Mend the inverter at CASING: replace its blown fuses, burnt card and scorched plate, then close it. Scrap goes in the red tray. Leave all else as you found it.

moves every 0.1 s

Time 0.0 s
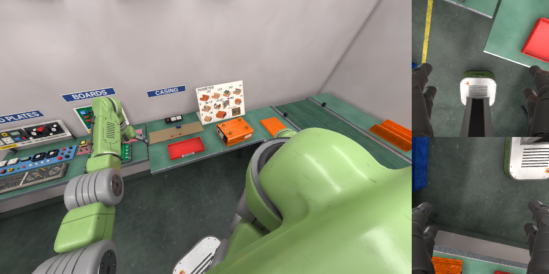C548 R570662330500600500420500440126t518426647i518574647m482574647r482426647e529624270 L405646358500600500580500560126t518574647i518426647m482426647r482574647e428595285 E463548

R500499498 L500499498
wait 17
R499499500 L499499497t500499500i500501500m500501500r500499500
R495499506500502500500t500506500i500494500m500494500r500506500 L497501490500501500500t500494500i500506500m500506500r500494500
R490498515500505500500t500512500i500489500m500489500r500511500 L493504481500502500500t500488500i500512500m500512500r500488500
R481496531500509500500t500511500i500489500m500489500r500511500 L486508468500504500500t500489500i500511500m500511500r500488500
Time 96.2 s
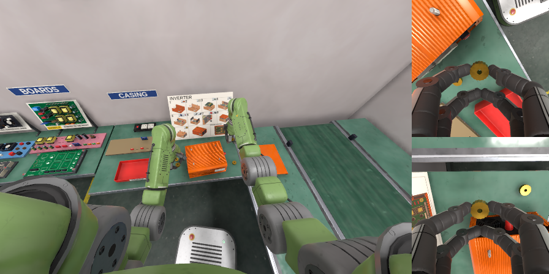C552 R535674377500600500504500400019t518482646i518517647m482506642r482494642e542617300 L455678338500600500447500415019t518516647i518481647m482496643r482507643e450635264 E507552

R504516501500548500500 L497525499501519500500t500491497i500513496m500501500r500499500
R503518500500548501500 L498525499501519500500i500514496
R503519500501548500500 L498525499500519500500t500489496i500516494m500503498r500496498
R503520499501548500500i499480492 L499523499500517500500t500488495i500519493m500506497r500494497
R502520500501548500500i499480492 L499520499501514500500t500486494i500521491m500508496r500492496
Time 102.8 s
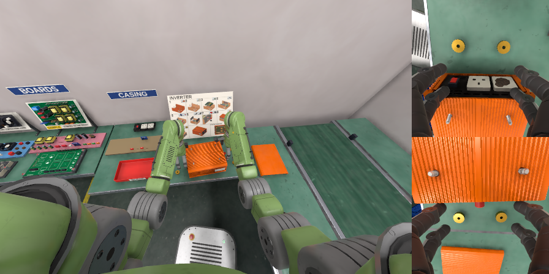C552 R530679361500600500480500598092t518446647i518554647m482554647r482446647e541634286 L463679348500600500480500598092t518554647i518446647m482446647r482554647e453625271 E507552

R495499498 L506499500
R496499498500500500500 Lr500501500
R497498498 L503498499
R497494498 L503494499
R497489498t501500500 L503489499
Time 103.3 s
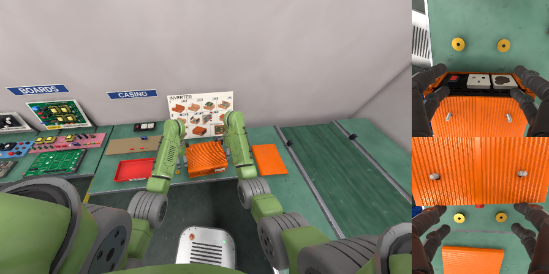C552 R530678361501600500481500598092t517446647i518554647m482554647r482446647e540634286 L464678348500600500480500598092t518554647i518446647m482446647r482554647e453625272 E507552

R497485498t502500499 L503484499
R497482498 L504481498
R497479498 L504478499r500501499
R497478498 L503478499m500499500
R496485498 L503485499
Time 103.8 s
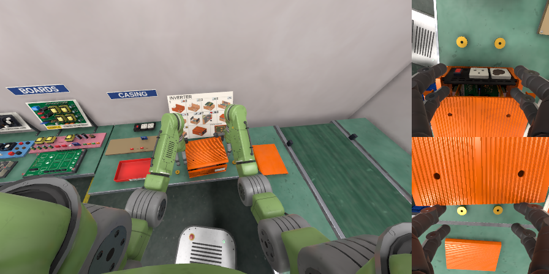C552 R530669361501600501480499598092t518446646i518554647m482554647r482446647e540631288 L464669348500600500480500598092t518554647i518446647m482446647r482554646e453621272 E507552

hold
Lr500501500
hold
R498498497i500501499 L505497499
R505498495500501501500 L511497500500501500500
R515499493500503501500 L520498500500503500500
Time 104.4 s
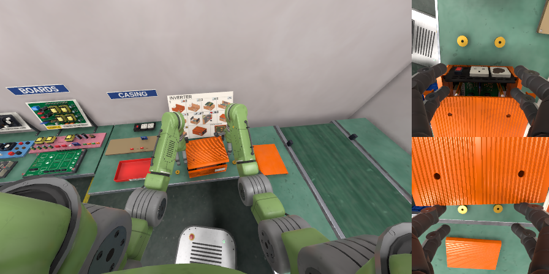C552 R531668360501600501481499598092t518446646i518554646m482554647r482446647e541630287 L465668348499600500481500598092t518554647i518446647m482446647r482554646e454620273 E507552

R532499489499505501500i500501500 L536498500500505499500
R546498485499506501500t502500501 L550498500501507499500
R553499481500507501500 L557497498501508499500m500498499
R554499477500508500500 L559497496500508499500r500501500
R553499474499508500500 L558498493500508499500
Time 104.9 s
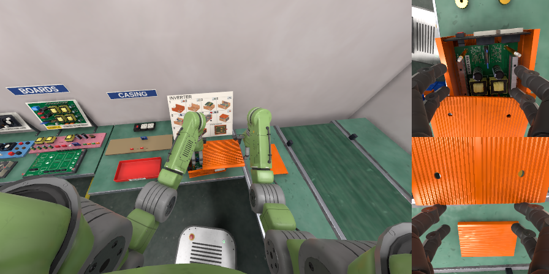C552 R555668352500600501493499600092t519446647i518554646m482554647r482446647e550633280 L488668348499600500493500600092t518554647i518446647m482446646r482554646e461620277 E507552

R551499473499508500500 L557498491500508499500
R550500471500508500500t501499500 L557499488500508499500m500498500
R549500469500509500500 L556499486500508498500
R548502466500509501500 L556501483500508498500e523496504
R547504463500508501500t501500499 L555502481500508498500
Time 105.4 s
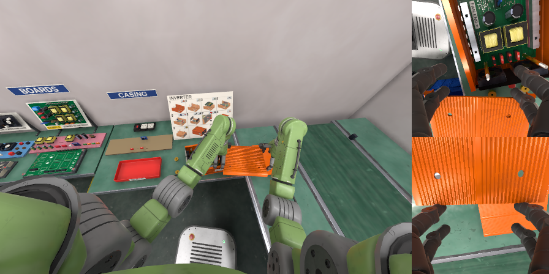C552 R584669337500600501508499600092t519446647i518554646m482554647r482446647e559635269 L517670342499600500507500600092t518554647i518446647m482446647r482554646e473619280 E507552

R545506461500508500500 L553504478500509498500
R542509461499508500500i500500501 L551508477500508499500
R538515460499508500500t500499500 L548513475500508499500
R535520459500508500500 L545518474500508498500r500501500
R533524458500507500500 L542522473500507498500
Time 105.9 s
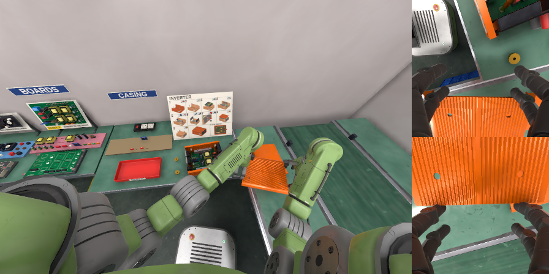C552 R608676316500600500522500598092t518445646i518554647m482554647r482446647e563640258 L543677330498600500522501598092t518554647i518446647m482446647r482554647e485620280 E507552

R531527458500507500500 L541525472500507498500
R528529458500507500500t501500500i500501500 L539527471500507498500
R526529459500507500500i500501499 L536527472500507498500r500502500
R523530461500506500500 L533527472500507498500
R519530463499506500500 L529527473500506498500
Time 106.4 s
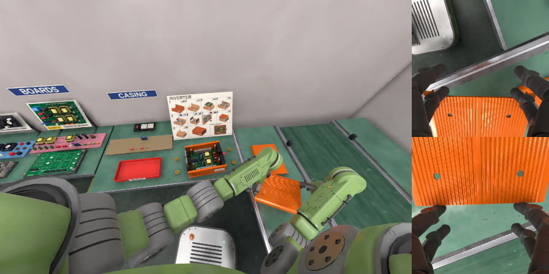C552 R625692294500600501534499594092t518446647i518554647m482554647r482446647e563647249 L561693317498600500534501594092t518554647i518446647m482446647r482554647e496623277 E507552

R515529467500505500500i500501499 L525527475500505498500
R511529472500504500500t502500500 L521527479500505498500
R506529482500503500500 L514526486
R501527492 L508524492r500501500
R498516498 L504514496
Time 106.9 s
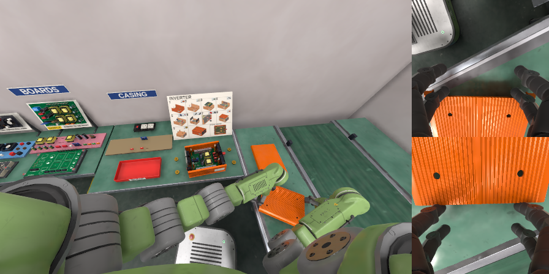C552 R631708282500600500540500592092t519445647i518554646m482554647r482446647e563650246 L570709308499600500540501592092t518554647i518446647m482446647r482555647e503623276 E507552

R496505500
Ri500502500
hold
Rt501501500 L502497497
R496501500 L502498498
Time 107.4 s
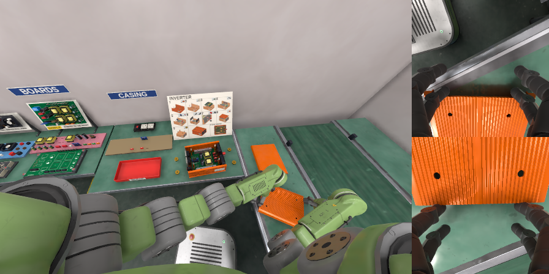C552 R632709282501600500540500592093t519446647i518554646m482554647r482446647e563650246 L570710308499600500540500592092t518554647i518446647m482446647r482555647e504624276 E507552

R496503500 L502500498r500500499
R496504500 L502502498
R496505500i500501500 L502503498
R496505500 L502502498
R496505500 L502502498
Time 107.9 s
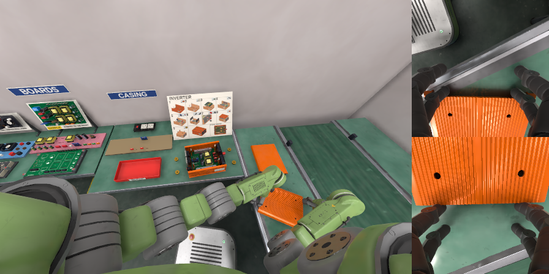C552 R632712281501600500540500592092t519446647i518554646m482554647r482446647e563650245 L570712308499600500540501592092t518554647i518446647m482446647r482554646e504624276 E507552

R496505500 L502503498
R495506501t500500499 L501505498r500500501
R499498499500500500500 L500498499
R499497499
Rt501499501
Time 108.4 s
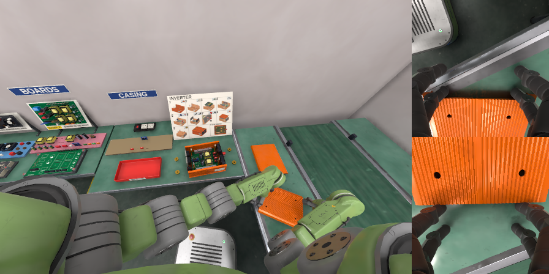C552 R632712281501600500539500592093t518446646i518555646m482554647r482446647e563650246 L570713308500600500540500592092t518554647i518446647m482444646r482554647e505624277 E507552

L500498498m500501500
Ri500500501
hold
R500498499i500499500
R504496497500498500500 L496497499m500501501
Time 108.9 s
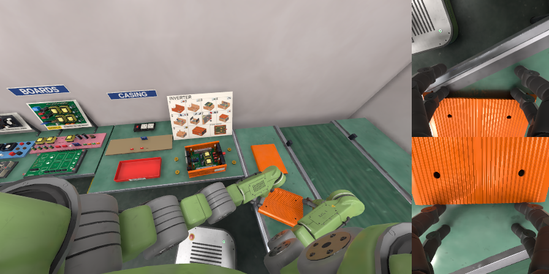C552 R632712281501600500540500592093t519446647i518555647m482554647r482446647e563650246 L570713308500600500540500592092t518554647i518446647m482445646r482555647e505624277 E507552

R506490497500493500500t500504500i500498500m500496500r500504500 L492495501500499500500
R504477498500484500500t499510500i500493500m500491500r500509500 L490492502500495500500
R496466503500476500500t499511500i500489500m500489500r500511500 L491485502500488500500t500496500i500505500m500504500r500496500
R486459514500473500500t500508500i500489500m500489500r500511500 L490476501500479500500t500490500i500510500m500509500r500491500
R478456522499473500500t500505500i500489500m500488500r500511500 L487467502500473500500t500489500i500512500m500510500r500489500
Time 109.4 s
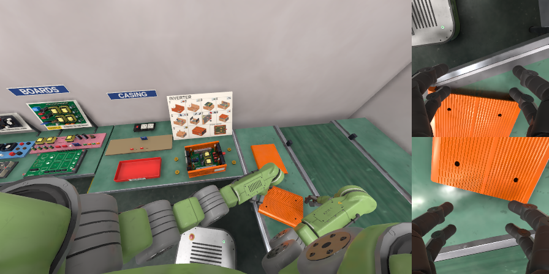C552 R632699283501600500508500600072t518456647i518544647m482544647r482456647e564648247 L566706309500600500523500597083t518550647i518450646m482450647r482551647e498627275 E507552

R475455526499473501500t500504500i500488500m500488500r500512500 L480460504500471501500t500492500i500512500m500511500r500489500
R473456527500473501500t500505500i500488500m500488500r500512500 L475456505500470501500t500495500i500512500m500511500r500489500
R471459528500474501500t500508500i500488500m500488500r500512500 L473455505500470501500t500496500i500512500m500511500r500488500
R468463529500474501500t500512500i500487500m500488500r500512500 L472456505500471501500t500495500i500512500m500512500r500488500
R463470531500473501500t500512500i500494500m500494500r500506500 L471458506500471501500t500491500i500512500m500512500r500488500
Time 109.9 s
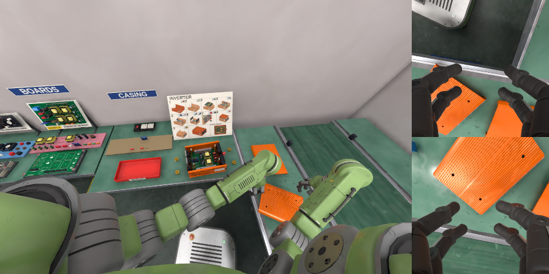C552 R617676299501600500459500591044t518467647i518527647m482526647r482474647e562640251 L554683312501600501468500595055t518539647i518469647m482466647r482533647e487628272 E507552

R458479532500473501500t500512500i500494500m500495500r500505500 L468463507500470501500t500488500i500512500m500513500r500487500
R452488533500473500500t500505499i500491498m500491498r500509498 L464471507499470501500t500488500i500512500m500513500r500487500
R446494533500473500500t500502500i500498500m500498500r500502500 L459479508499471501500t500488500i500505500m500506500r500494500
R441498530500473501500t500502500 L455488510500471501500t500488500i500505500m500506499r500494499
R440499527500474501500 L451494511500470501500t500497499i500506499m500507498r500493498
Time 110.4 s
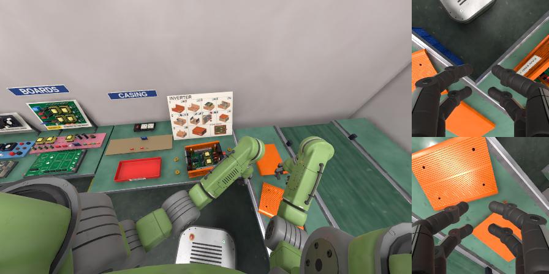C552 R591670317501600500419501559027t518477647i518520647m482519647r482480647e556635253 L534669317501600501423500563023t518520647i518482647m482481647r482519647e475628270 E507552

R439499523500474501500i500501500 L449498511500470501500t500499500i500501500m500502500r500498500
R439500518501474501500m500501500r500499500 L448500511499471501500t500498500i500502500m500502500r500499500e474501491
R440500514501473501500 L448501511499471501500t500492498i500508497m500508497r500493497
R443500512500474501500 L451500510500472501500t500497500i500499500m500501500r500500501
R451500509500477501500 L458501509500476501500i500498501m500498501r500502501
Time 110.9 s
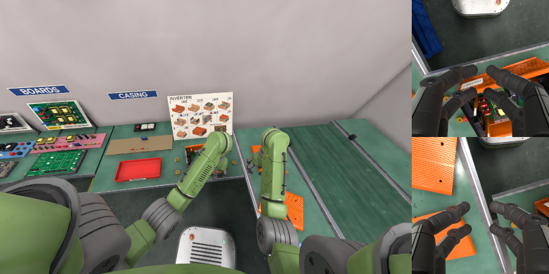C552 R559671327501600500401501513026t518479647i518521647m482521647r482479647e550635255 L508669323501600500401501514010t518514645i518489645m482488645r482512645e462630265 E507552

R462499506501482501500 L467501507500481501500
R475500503500488501500 L478501504500488501500
R486500501500493501500 L488500502500493501500i500499500m500499500
L495500500
hold
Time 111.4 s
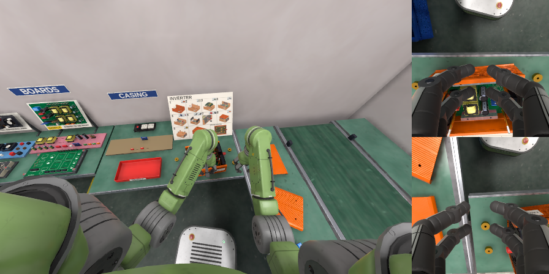C552 R547671329500600500400500492026t518479647i518521647m482521647r482479647e547635257 L497669325500600500400500492015t518516647i518484647m482484647r482516647e458631263 E507552

L500499499
hold
B502502502
B511508508
B524516516
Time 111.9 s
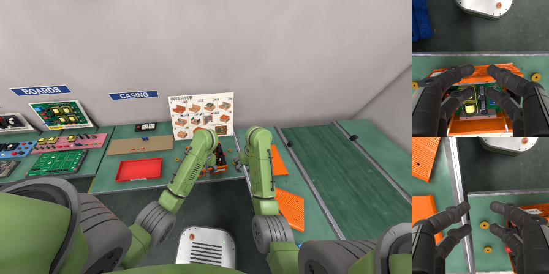C552 R546671330500600500400500492026t518479647i518521647m482521647r482479647e546635259 L496669326500600501400500493016t518516647i518484647m482484647r482516647e457631265 E507552

B536524524
B541529528
B541529528
R498500501 L498501501 B533523523
B521514515
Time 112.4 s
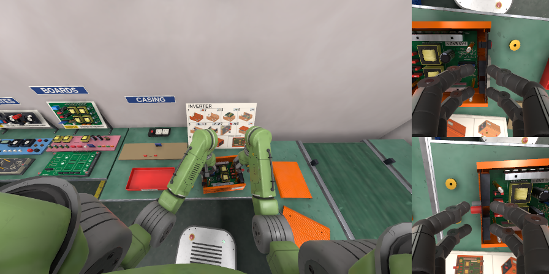C553 R547671328501600499400501492026t518479647i518521647m482521647r482479647e549634253 L497670324500600499400500493016t518516647i518484647m482484647r482516647e460631260 E507552

hold
hold
hold
hold
hold
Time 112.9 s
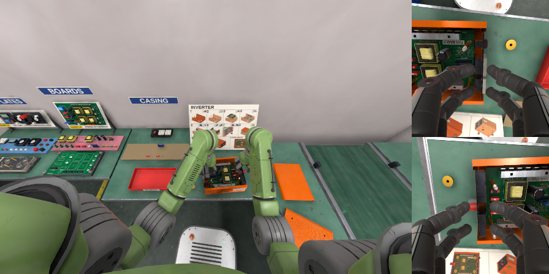C552 R546670330500600501400500492026t518479647i518521647m482521647r482479647e546635259 L496669326500600501400500493016t518516647i518484647m482484647r482516647e457631266 E507552

hold
hold
hold
hold
hold
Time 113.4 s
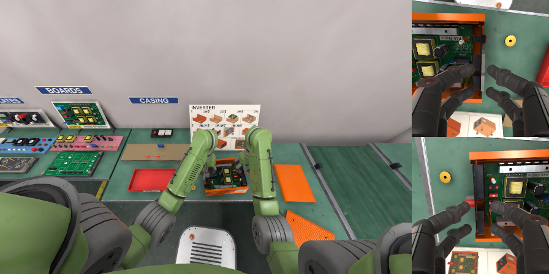C552 R547671329500600500400500493026t518479647i518521647m482521647r482479647e548635256 L497669325500600500400500493016t518516647i518484647m482484647r482516647e458631263 E507552

R501505499 L500504499
R501512500 L499511501
R500520500e500509496 L499519501e498507498
R500525499e500511494 L499523500e498508496
R500524498 L499522498
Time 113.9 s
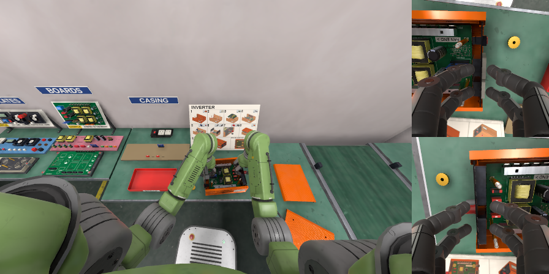C552 R547678329500600500400500492026t518479647i518521647m482521647r482479647e547638255 L497676326500600500400500493016t518516647i518484647m482484647r482516647e458633262 E507552

R500518498 L500518498
R500509498 L500510499
R500504499 L500503499
hold
Rt500503500i500497500m500497500r500503500 Lt500497500i500503500m500503500r500497500
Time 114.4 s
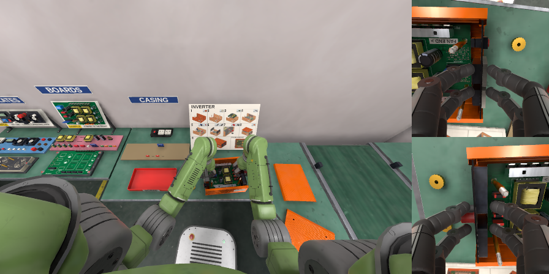C552 R547683329500600500400500493026t518479647i518521647m482521647r482479647e547640254 L497681326500600500400500493016t518516647i518484647m482484647r482516647e457636262 E507552

Rt500505500i500495500m500494500r500506500 Lt500495500i500505500m500505500r500495500
Rt500505500i500495500 Li500505500m500505500r500495500
Rt500505500i500495500m500494500r500506500 Lt500495500i500505500m500505500r500495500
R500499499t500505500i500495500m500494500r500506500 Lt500495500i500505500m500505500r500495500
Rt500501500i500495500m500499500r500506500 Lt500495500i500505500m500505500r500495500
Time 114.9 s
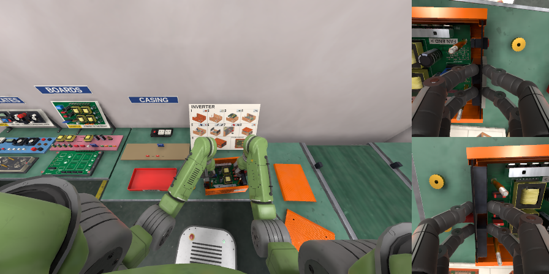C552 R547683329500600500400500492015t518485647i518516647m482516648r482485647e547640254 L497681326500600500400500493002t518509647i518491647m482491647r482510647e457636262 E507552

Rt500507497i500490496m500489495r500510496 Lt500497500i500505500m500505500r500494500
Rt500519490i500472485m500471484r500527485 Lt500489495i500516492m500516492r500483492
Rt500530482i500459472m500458471r500540471 Lt500478486i500531479m500531479r500468479
Rt500531481i500457470m500456469r500543469 Lt500470478i500541466m500541466r500458465
Ri500458470 Li500540468m500540468r500460467
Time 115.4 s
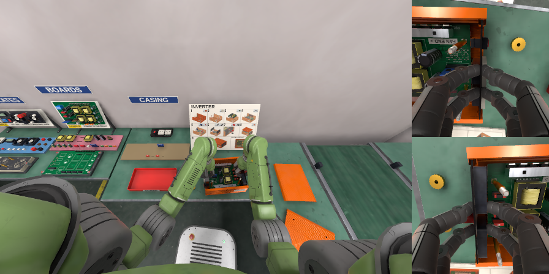C552 R547683329500600500400500493010t518488646i518514646m482514646r482488646e547640254 L497681325500600500400500493000t518506645i518494646m482495646r482506646e457636261 E507552

Lt500472481m500539469
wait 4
R500498499 L500498499
R500492499 L500491499
R500484499 L500481499
R500476499 L500472499
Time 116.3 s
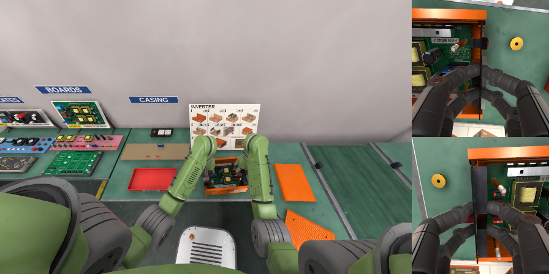C552 R547680329500600500400500492010t518488646i518514646m482514646r482488646e547639254 L497677325500600500400500493000t518505645i518494646m482495646r482506646e457634262 E507552

R499470499e500479503 L500467499
R499466499 L500466499
R500464499 L500469499
R500468498 L499479499
R500471499 L500485500
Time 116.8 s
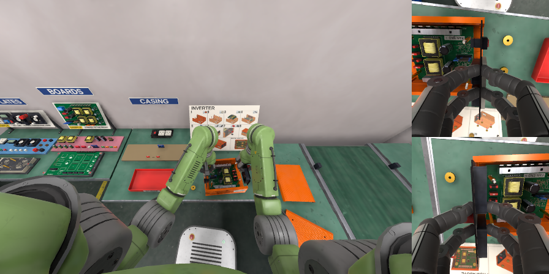C552 R547665329500600500400500493010t518488646i518514646m482514646r482488646e547629256 L497663326500600500400500493000t518505645i518494646m482495646r482506646e458626263 E507552

R500481499 L500493499
R500488500
R499494499 L499499499
hold
hold
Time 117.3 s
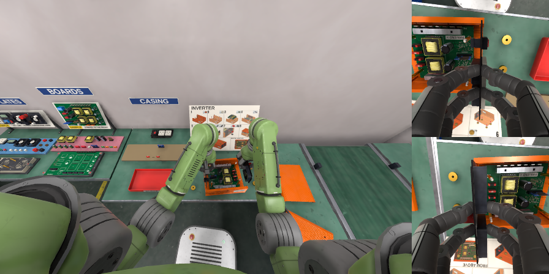C552 R547659329500600500400500493010t518488646i518514646m482514646r482488646e547625257 L497662326500600500400500493000t518505645i518494646m482495646r482506646e458625264 E507552

R500499499
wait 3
R499499500
hold
L499500499
hold
hold
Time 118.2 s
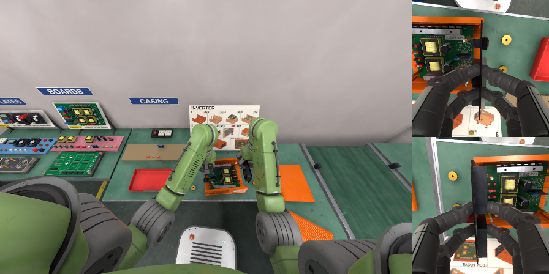C552 R547659329500600500400500492010t518488646i518514646m482514646r482488646e547625257 L496662326500600500400500493000t518505645i518494646m482495646r482506646e458625264 E507552

R497499500 L494499503500504500500
R493499501 L487499507500509500500
R486499503 L474499513500516500500
R479499505 L462498519500523500500
R471498507 L453499521500528500500
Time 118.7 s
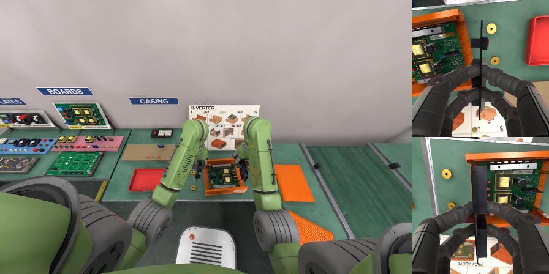C552 R541660331500600500400500492010t518488646i518514646m482514646r482488646e546625259 L486662332500600499401500516000t518505645i518494646m482495646r482506646e456623265 E507552

R465498508 L447499521501530500500
R462498506 L443499517501531500500
R462498504 L441499513501531501500
R462498500 L439499508501531501500
R462498497 L438499503501530501500
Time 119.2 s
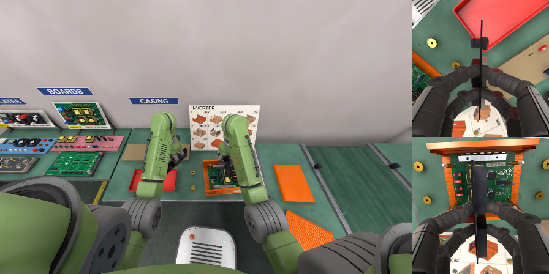C552 R522659334501600500400501493010t518488646i518514646m482514646r482488646e540624264 L455662341501600500426501567000t518505645i518494646m482495646r482506646e451618265 E507552

R463498493 L440500498500530501500
R465498490 L443503493500531501500
R467499488 L446508489501531501500
R469499486 L449512486501530501500
R471499484e495482490 L457513486500527501500e492525501
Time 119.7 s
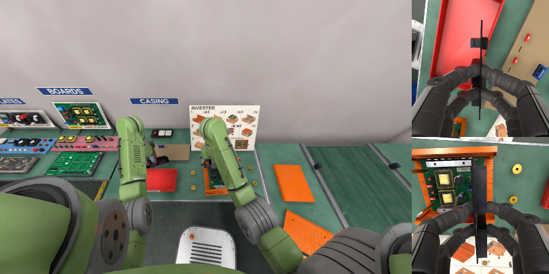C552 R503659329501600500400501493010t518488646i518514646m482514646r482488646e534624264 L424666337501600500474500597000t518505645i518494646m482495646r482506646e445617264 E507552

R475501484500499501500 L467513488500522501500
R483507489 L479509492500515501500
R493511495e499506497 L489505494500510501500
R499508498 L496501497
L500500498
